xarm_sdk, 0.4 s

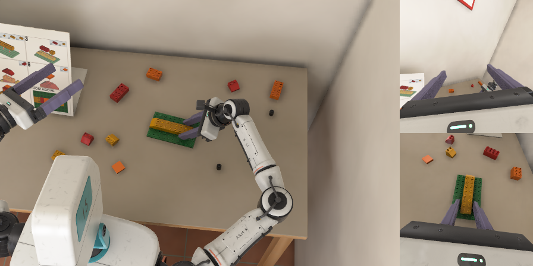R 557 -109 29, 0 59 -81, 100 -2 -1, 42. L 439 183 408, 86 -50 -8, -43 -80 42, 128. Base. Camera -165 -304 1520, 43 9 -90, 24 -97 2
right.set_servo_cartesian([557.1, -109.0, 29.3, -179.5, -36.2, 88.8])
right.set_gripper_position(280)
left.set_servo_cartesian([439.3, 183.2, 408.3, 100.2, -65.0, 50.4])
left.set_gripper_position(850)
base.move(0.0, 0.0, 0.0)

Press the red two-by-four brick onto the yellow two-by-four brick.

right.set_servo_cartesian([557.6, -132.8, 86.1, -179.7, -36.2, 88.9])
left.set_servo_cartesian([488.7, 176.4, 339.5, 120.7, -59.9, 49.6])
left.set_gripper_position(612)
base.move(0.2, 0.0, 0.0)
